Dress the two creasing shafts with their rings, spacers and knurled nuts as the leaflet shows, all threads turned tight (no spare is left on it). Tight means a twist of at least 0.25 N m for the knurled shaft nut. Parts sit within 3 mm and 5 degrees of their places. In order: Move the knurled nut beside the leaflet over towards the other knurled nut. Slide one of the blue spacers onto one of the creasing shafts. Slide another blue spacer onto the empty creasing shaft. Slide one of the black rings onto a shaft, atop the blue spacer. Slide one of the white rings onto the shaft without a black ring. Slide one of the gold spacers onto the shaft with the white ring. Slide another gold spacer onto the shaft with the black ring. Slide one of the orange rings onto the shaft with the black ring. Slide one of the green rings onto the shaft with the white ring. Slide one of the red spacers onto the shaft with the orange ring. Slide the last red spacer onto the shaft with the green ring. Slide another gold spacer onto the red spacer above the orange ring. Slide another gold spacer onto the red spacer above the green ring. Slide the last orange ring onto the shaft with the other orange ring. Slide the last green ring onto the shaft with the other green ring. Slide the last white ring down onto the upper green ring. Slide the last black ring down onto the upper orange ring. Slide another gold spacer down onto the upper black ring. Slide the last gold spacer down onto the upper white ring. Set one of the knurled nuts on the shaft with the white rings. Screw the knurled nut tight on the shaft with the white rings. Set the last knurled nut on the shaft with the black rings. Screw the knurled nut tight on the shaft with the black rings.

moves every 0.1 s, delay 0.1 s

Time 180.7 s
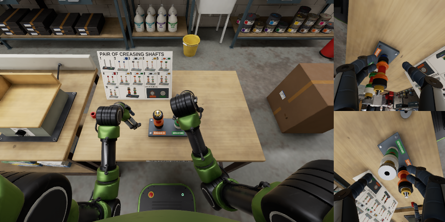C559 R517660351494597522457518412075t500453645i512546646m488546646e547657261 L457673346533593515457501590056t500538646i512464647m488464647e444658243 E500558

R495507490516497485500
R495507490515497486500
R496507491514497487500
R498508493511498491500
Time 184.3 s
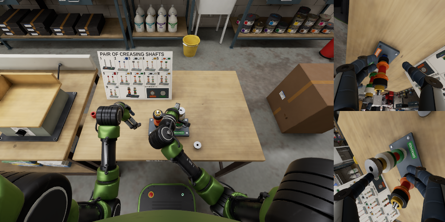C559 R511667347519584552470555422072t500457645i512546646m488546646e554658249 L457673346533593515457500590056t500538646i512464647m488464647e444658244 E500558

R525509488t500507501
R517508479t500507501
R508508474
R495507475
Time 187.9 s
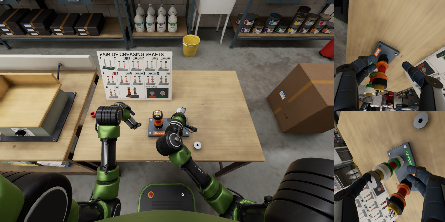C559 R516668341518584551471554421079t500449646i512546646m488546646e561658242 L457673346533593515457501590056t500538646i512464647m488464647e444658244 E500558

Rt500515499
Rt500516499
hold
Rt500515500
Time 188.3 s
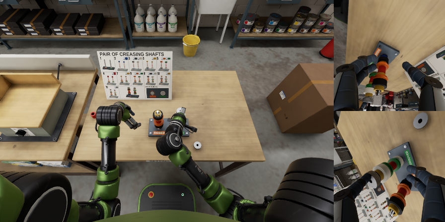C559 R516668341518584551471554421078t500451645i512546646m488546646e561658242 L457673346533593515457501590056t500538646i512464647m488464647e444658244 E500558

Rt500515500
hold
R499506496t500516500
R493507492
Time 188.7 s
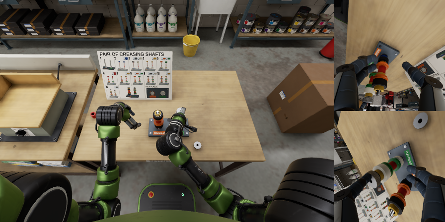C559 R516668341518584551471554421077t500451645i512546646m488546646e561658242 L457673346533593515457501590056t500538646i512464647m488464647e444658244 E500558

R486507491
R479507494
R478507502t500517500
R482507513
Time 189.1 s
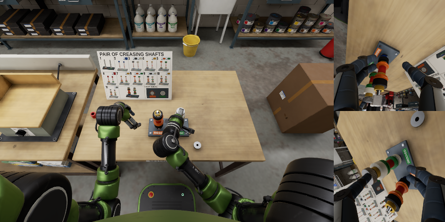C559 R513668339519584551470555422077t500451645i512546646m488546646e559658244 L457673346533593515457501590056t500538646i512464647m488464647e443658244 E500558

R490507520
R500508524
R510508521
R520509515
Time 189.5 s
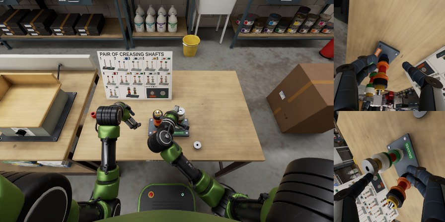C559 R509668345519583552470555422072t500456645i512546646m488546646e554658249 L457673346533593515457500590056t500538646i512464647m488464647e444658244 E500558

R525510505t500510500
R527511494t500507501
R523510484t500507501
R515510477t500507501
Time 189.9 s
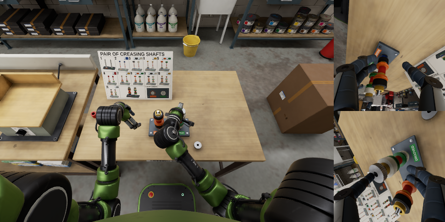C559 R515668348518583552471555422071t500458645i512546646m488546646e557658246 L457673346534593515457501590056t500538646i512464647m488464647e444658244 E500558

R504509475t500508501
R492509477t500509500
R483508484t500511500
R477507494
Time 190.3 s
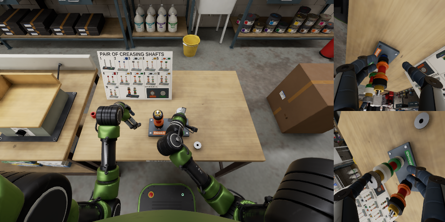C559 R516668340518584552471555422079t500450646i512546646m488546646e561658242 L457673346533593515457501590056t500538646i512464647m488464647e444658244 E500558

R477506504t500516500
R483506514
R491503518t500503500i500495500m500495500
R496497514t500499500
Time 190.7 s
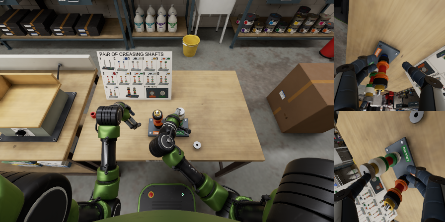C559 R510669341519584552470555422078t500451645i512546646m488546646e557658246 L457673346533593515457500590056t500538646i512464647m488464647e443658244 E500558

R500492510495498501500t500496500i500489500m500489500
R504487508491495503500t500507500i500498500m500498500
R507485508488492505500t500511500i500498500m500498500
R510487509485489506500t500512500i500498500m500498500
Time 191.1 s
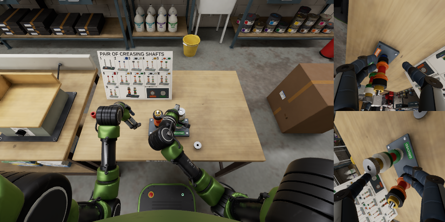C559 R510667344517586548471551419070t500451645i512538646m488538647e554658248 L457673346533593515457501590056t500538646i512464647m488464647e444658243 E500558

R511489510484488507500t500503500i500495500m500495500
R511491511483487507500t500505500
R510492512482487508500t500507500i500496500m500496500
R510493512482487507500t500501500i500499500m500499500
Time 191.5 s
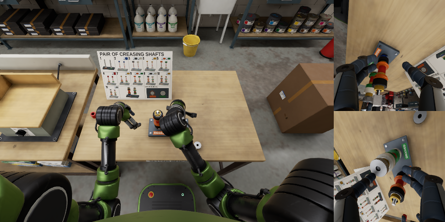C559 R512663348505595532479533408057t500461645i512535646m488535647e551658253 L457673346533593515457501590056t500538646i512464647m488464647e444658244 E500558

R510493512483487507500t500504500i500496500m500496500
R510494511484487507500t500501500i500499500m500499500
R509496509485489507500t500501500i500501500m500501500
R507501507489492505500i500501500m500501500
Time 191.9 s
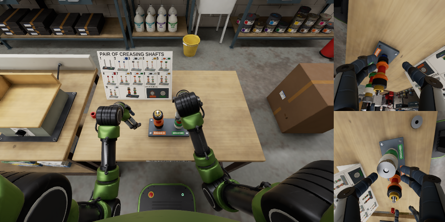C559 R515661351493599512493511401049t500466645i512532647m488532647e547657262 L457673346533593515457501590056t500538646i512464647m488464647e444658243 E500558

R505506504493495503500i500501500m500501500
R503511502
R501512500
R500509499
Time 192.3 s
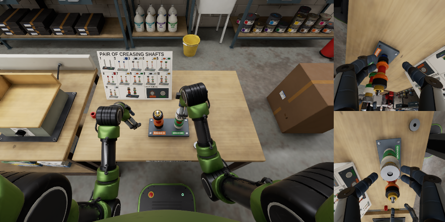C559 R517662353488599500500500400050t500466645i512533647m488533647e547656268 L457673346533593515457501590056t500538646i512464647m488464647e444658243 E500558

R500504498500500500500
hold
R500500499
hold
Rt500507500i500493500m500493500
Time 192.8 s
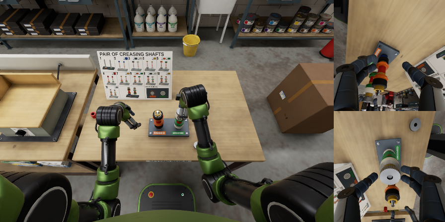C559 R517665353488599500500500400050t500466645i512533647m488533647e548656267 L457673346533593515457501590056t500538646i512464647m488464647e444658243 E500558

R500499499500499500500t500503500i500499500m500499500
Rt500509498i500493499m500493499
Rt500505500i500495500m500495500
R500500500500502500500
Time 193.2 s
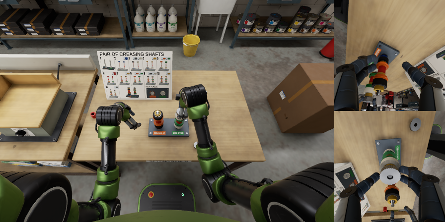C559 R517665353488599500501500400039t500472645i512528646m488528646e548656267 L457673346533593515457501590056t500538646i512464647m488464647e444658243 E500558

R501499499500509500500t500501500i500499500m500499500
R500500499500515500500t500512496i500491497m500491497
R500500499501520500500t500521492i500483495m500483495
R500500499501521500500t500525490i500480494m500480494
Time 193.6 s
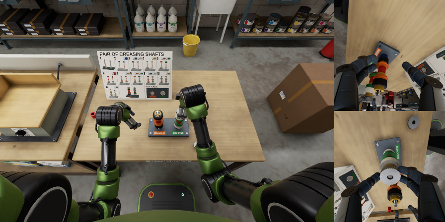C559 R517665353488599501490500400035t500474645i512527646m488526646e547656267 L457673346533593515457501590056t500538646i512464647m488464647e443658243 E500558

R500499499500521500500
R500499498500521500500i500479494m500480494
R500499499500521500500t500524491i500480494
R500499498501522500500
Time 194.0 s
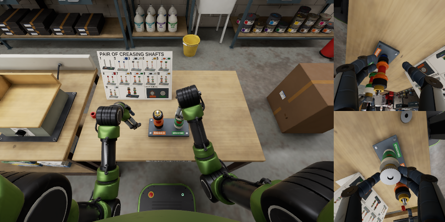C559 R517665353489599504466500406034t500475644i512526646m488526646e546656267 L457673346533593515457501590056t500538646i512464647m488464647e443658243 E500558

R500499499500522500500
R500499498500522500500
R500499499500521500500
R500499498500521500500
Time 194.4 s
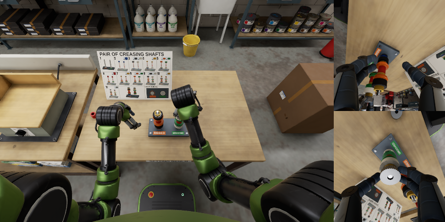C559 R517665353490599506444500417034t500475644i512526646m488526646e545655268 L457673346533593515457501590056t500538646i512464647m488464647e443658243 E500558

R500499499500521500500
R500499499500519500500
R500499499501513499500
hold
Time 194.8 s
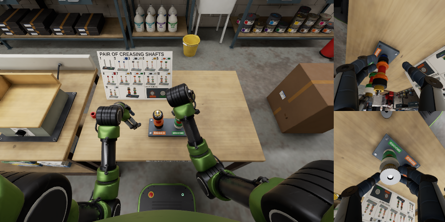C559 R517665353491599509427499432034t500475644i512526646m488526646e543655270 L457673346533593515457501590056t500538646i512464647m488464647e444658243 E500558

hold
R500499499500502500500
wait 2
Rt500515495i500488497m500488497
Rt500503500i500498500m500498500
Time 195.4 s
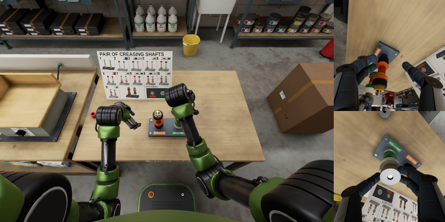C559 R517665353492599509425500434035t500474644i512526646m488526646e542655271 L457673346533593515457501590056t500538646i512464647m488464647e443658243 E500558

Rt500499500i500501500m500501500
Rt500498500i500502500m500502500
Rt500497500i500503500m500503500
Rt500494500i500506500m500506500
R500499499500500500500t500493500i500506500
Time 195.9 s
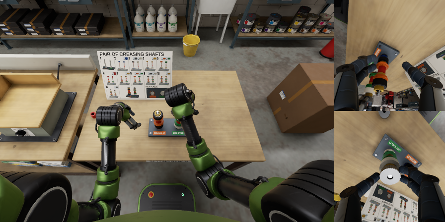C559 R517665353492599509424500435041t500471645i512530646m488529646e542654271 L457673346533593515457501590056t500538646i512464647m488464647e444658243 E500558

Ri500504500m500504500
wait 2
R501500499m500501500
hold
R501497499
R500490499
